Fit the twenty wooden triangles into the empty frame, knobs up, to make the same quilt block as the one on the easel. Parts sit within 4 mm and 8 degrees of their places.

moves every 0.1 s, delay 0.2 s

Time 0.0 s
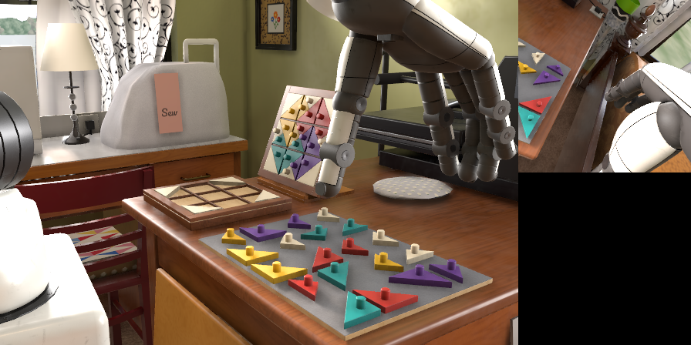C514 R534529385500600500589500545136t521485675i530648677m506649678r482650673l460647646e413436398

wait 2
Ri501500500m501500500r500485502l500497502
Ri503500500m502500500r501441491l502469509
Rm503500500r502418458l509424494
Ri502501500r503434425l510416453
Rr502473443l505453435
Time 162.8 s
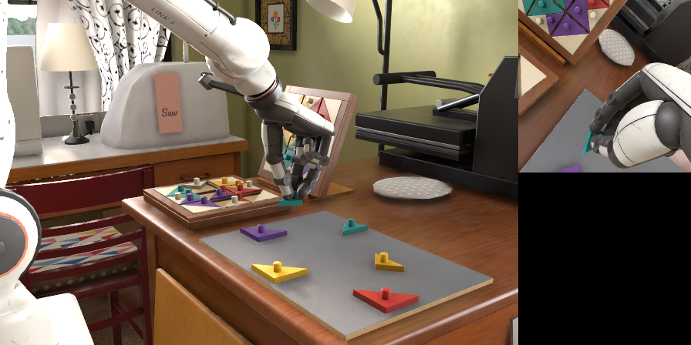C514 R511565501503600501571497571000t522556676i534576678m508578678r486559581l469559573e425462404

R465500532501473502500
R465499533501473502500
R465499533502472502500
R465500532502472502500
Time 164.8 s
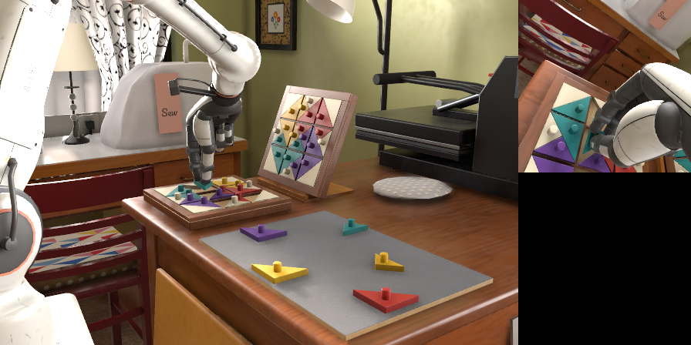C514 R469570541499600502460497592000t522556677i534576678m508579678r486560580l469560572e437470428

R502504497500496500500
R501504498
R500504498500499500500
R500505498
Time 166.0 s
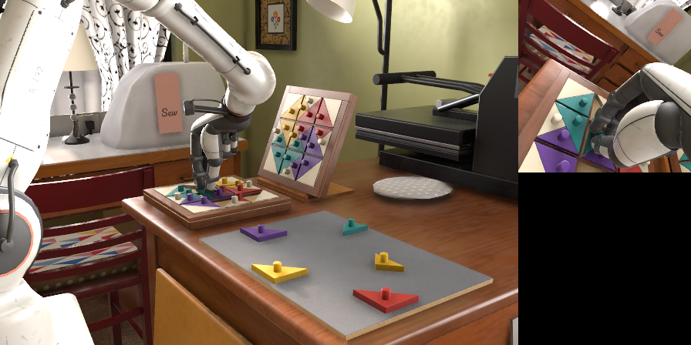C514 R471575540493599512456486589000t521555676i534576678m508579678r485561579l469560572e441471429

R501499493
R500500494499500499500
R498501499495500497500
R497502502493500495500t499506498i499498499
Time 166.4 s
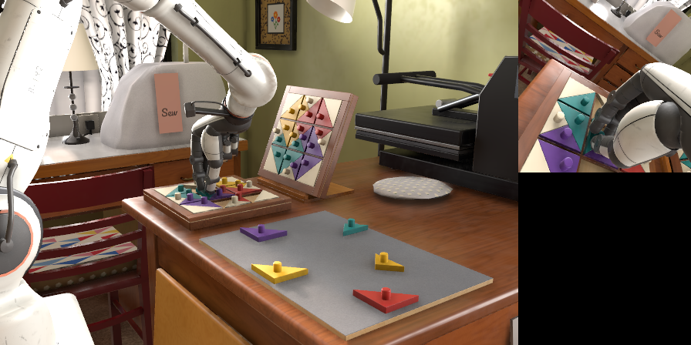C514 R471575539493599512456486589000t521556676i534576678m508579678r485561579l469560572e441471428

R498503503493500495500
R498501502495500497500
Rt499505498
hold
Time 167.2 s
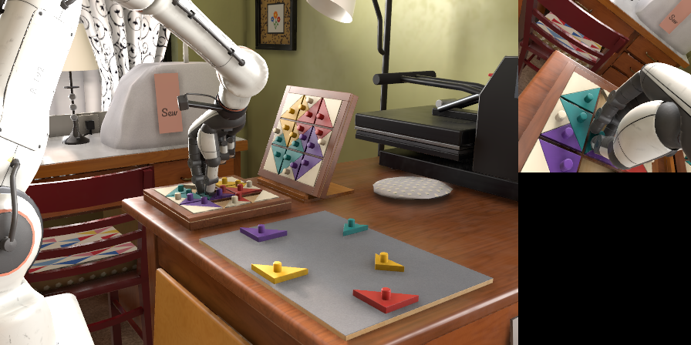C514 R471577540499600502456497590001t521555676i533576677m508579678r485561579l469560572e440471431

Rt500501500i500500499m500499500
Rt500499500i500501500m500501500
R499498499t500498500i500502500m500502500
Rt500498500i500502500m500502500
R500498499t500497500i500503500m500503500
R500495499t500494500i500508500m500507499r500499502l500499502
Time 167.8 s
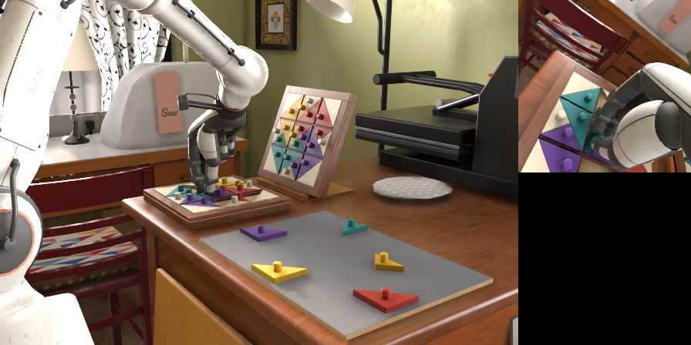C514 R471576540499600503456497590005t521553676i534578677m508580678r485561579l469560572e440471430

R500490499t500490500i500512500m500511499r501495505l501497507
R500485498i500510501m501508500r500497508l501498505
R502483494t500495500l501498507
R506483488r500500503l501499506
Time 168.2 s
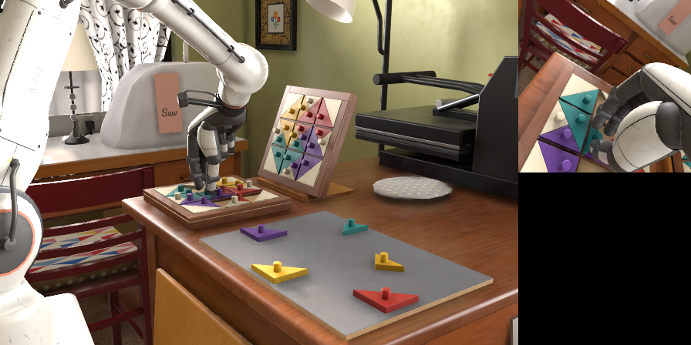C514 R471574540499600503456497590023t521545676i534588677m508590677r486557583l469557577e439471429

R513487475r500500503l501498504
R520492463r500500503l501500502
R525496455r500500503l501500502
R528499450499499500500r500500503
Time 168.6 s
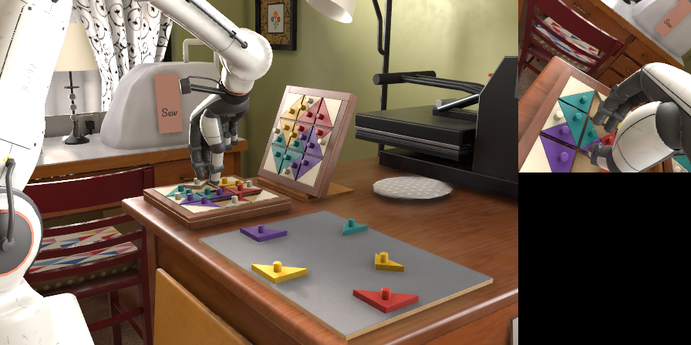C514 R475568532499600503456497590028t521542676i534591678m509592678r486557589l470555583e438468423

R530502447499499500500r500500503
R530504447
R529506449
R527508451
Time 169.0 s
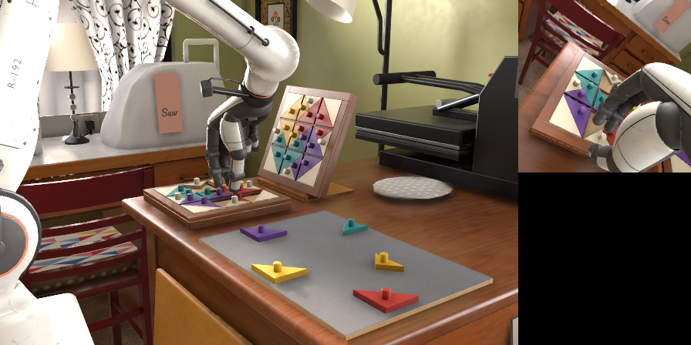C514 R487568511499600504455496589028t521542676i534591678m509592678r486557593l470556585e438466414

R522509460498499500500
R516509470
R510507482
R505504492
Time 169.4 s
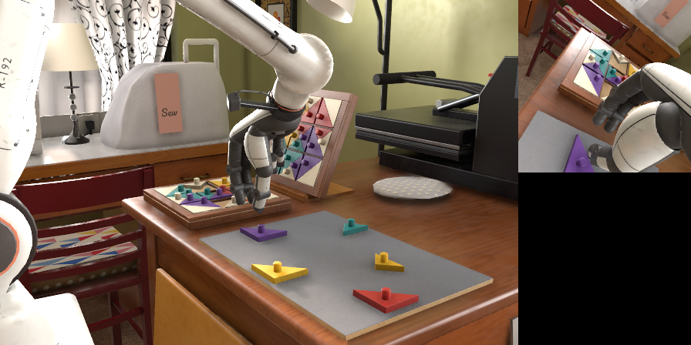C514 R498571492499600504454496589028t521542676i534591678m509592678r486557594l470556585e440465410

hold
R500500499
R499499499500500500500
hold
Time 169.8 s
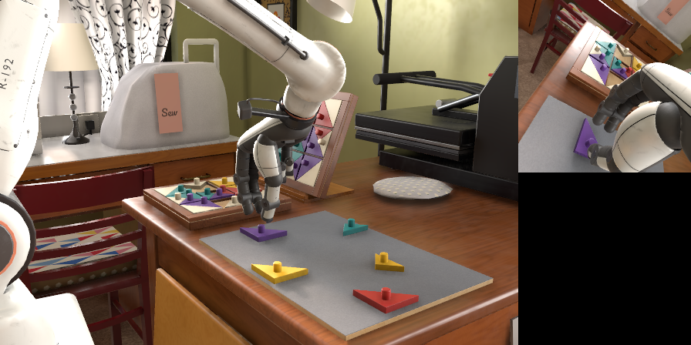C514 R500573489499600503454497589028t521542676i534591678m509592678r486557594l470556585e441466411

hold
R501505497t500503500i500495500m500496500
R501510496t500504500i500494500m500495500
R501512496i500494500m500495500
R500511497t500503500i500494500m500495500
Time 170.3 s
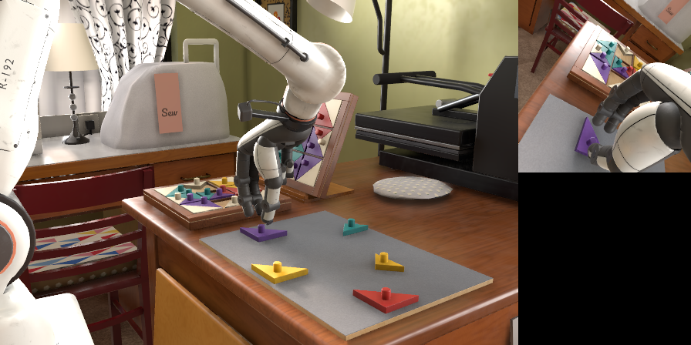C514 R500575488499600503454497589022t521544676i534587678m509588678r486557594l470556585e442466411

R500509498t500503501i500494500m500495500
R500506499t500503501i500493500m500495500
R500503499t500505500i500493500m500495500
Rt500507500i500493500m500495500
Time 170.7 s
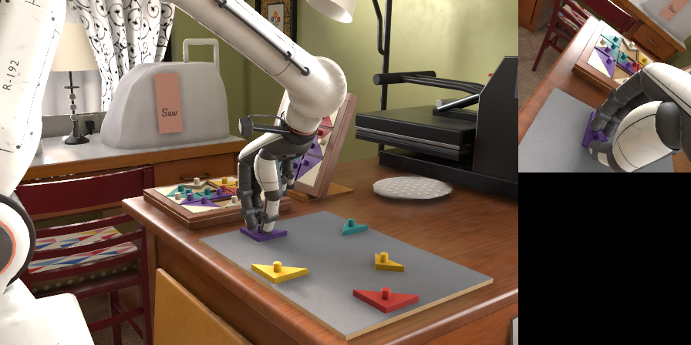C514 R500579488499600503454497589012t521548677i534580679m509582678r486557594l470556585e443467412

Rt500506499m500494499
R500501499t500502499i499497499m500499499
Rt500505498i499496498m500498498r500500499l500500499
Rt501509497i498495498m499496498r500500496l500500496
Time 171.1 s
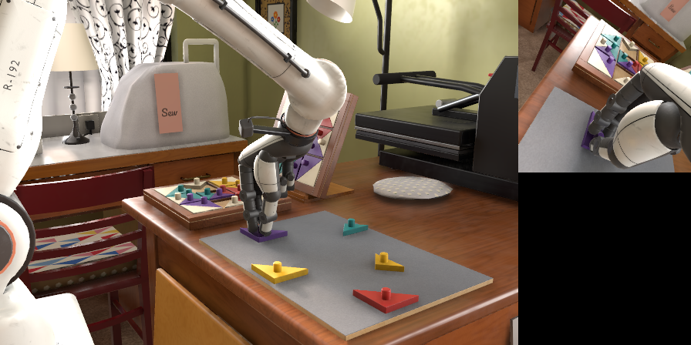C514 R500580488499600503454497589003t521552677i534574679m509578678r486557594l470556585e443467412

Rt501511497i499494498m499495498r500500496l501500496
Rr500500496l501501496
R500499499r500500496l501501496
R499492499t501511497r500501496
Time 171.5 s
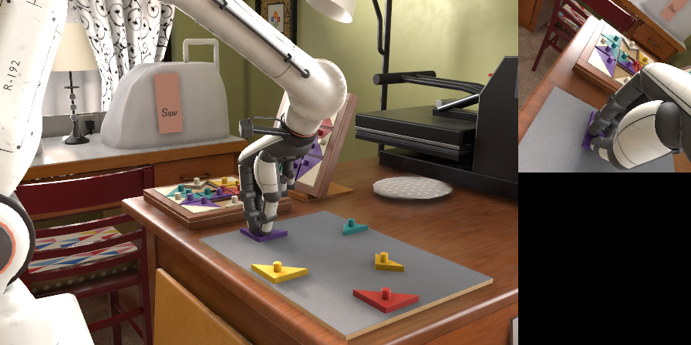C514 R500580488499600503454497589001t521553677i534573678m508577677r486557589l470556581e443467412

R499484500r500501496l500501497
R499477501500502500500i498496498r500501496l500501497
R497476503500505500500
R494479509500511500500r499501497l500501497
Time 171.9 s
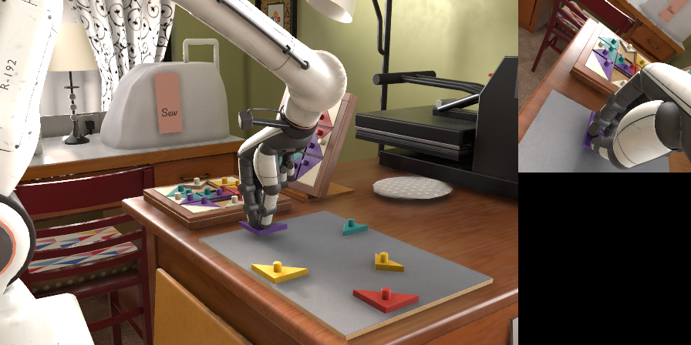C514 R500574488499600503455497589000t521554677i534572678m508577677r486557584l470558576e441466410

R491483516499518500500
R488488521499523500500r499502498l500501498
R487492523500526499500
R486497523501527499500
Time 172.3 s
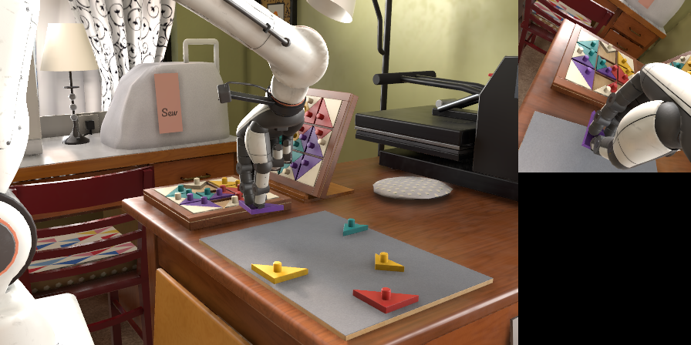C514 R497567495499600501479498598000t521554677i534573678m508577677r486559581l469559573e432463407

R486499524501527499500r500502499
R488500521501524499500
R490499517501520498500
R491499515501518498500
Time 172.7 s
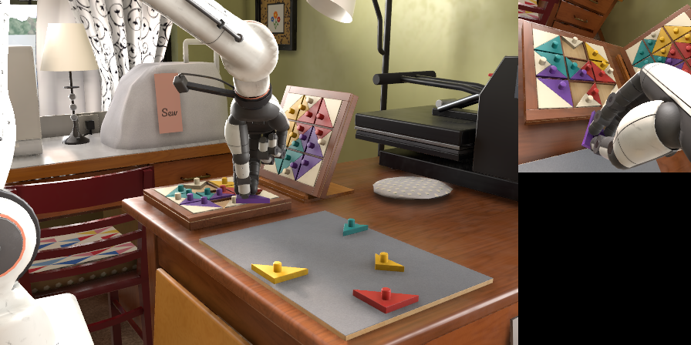C514 R491566505499600501517499598000t521554677i534573678m508577677r486561580l469559573e424462403

R492499514501516499500
R493499513501514499500
R493499512500514499500
R493499512500514499500
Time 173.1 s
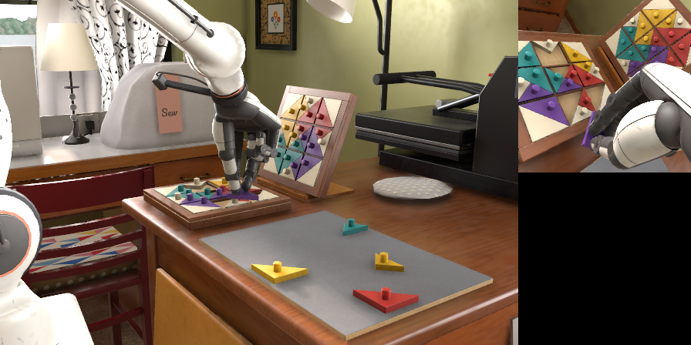C514 R488566511501600502541498591000t521554677i534573678m508577677r486561580l469559573e422462401

R493499512501514500500
R493500512501514500500
R494500512500514499500
R494501513500514499500
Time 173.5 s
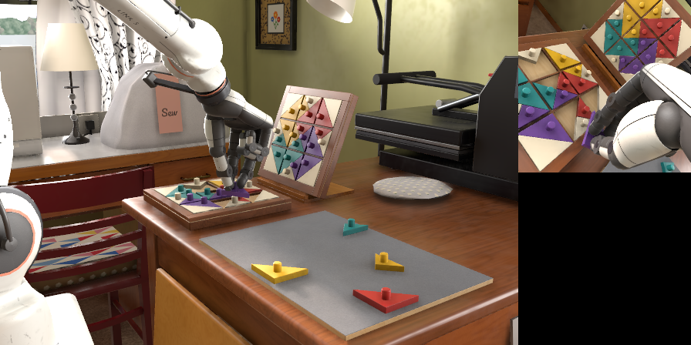C514 R485566517501600502559498580000t521554677i534573678m508577677r486561580l469559573e422462403

R492502515500517500500
R491503517500520500500
R491503518500520499500
R492504516500518499500
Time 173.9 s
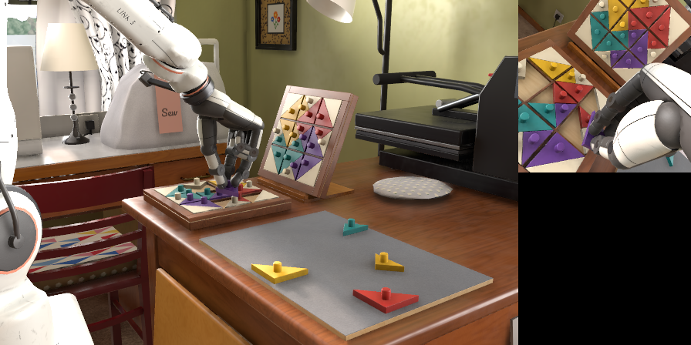C514 R481567524501600501578498563000t521554677i534573678m508577677r486561580l469559573e423463410

R494504512500513499500
R497503506500507500500
R499502501500503500500
hold
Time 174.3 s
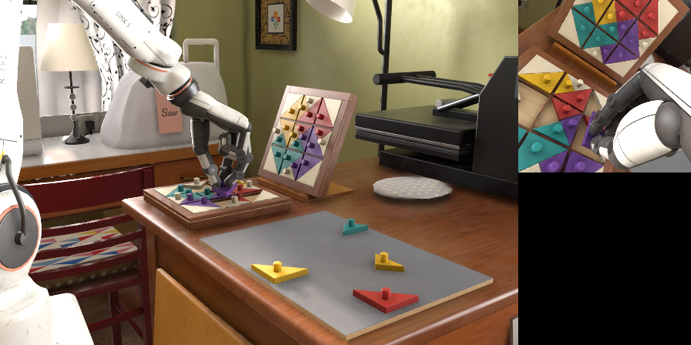C514 R479569530502600501589498546000t521554677i534573678m508577677r486561580l469559573e424464418

hold
R500499499
hold
R499500499
R498502500501500501500
R498504500
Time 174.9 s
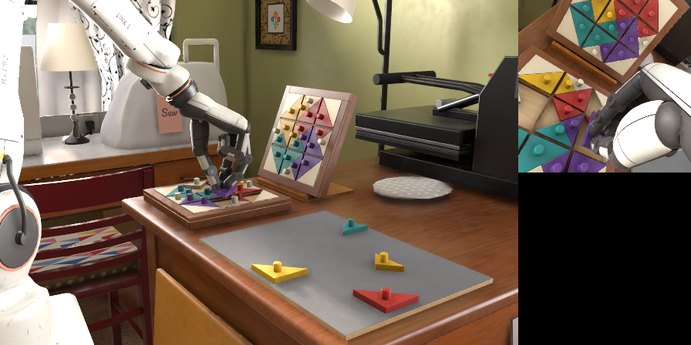C514 R479570530502600500589498545000t521554677i534573678m508577677r486561580l469559573e424464418

R498504500502500500500
R498504500502499500500
R498504499
R499505499
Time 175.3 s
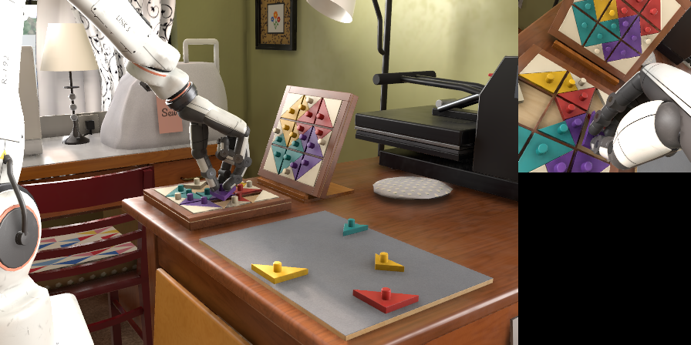C514 R478572530502600502589497545000t521554677i534573678m508577677r486561580l469559573e424464418

R499504500
R500504499
R501503499501500501500
R503501500503500501500
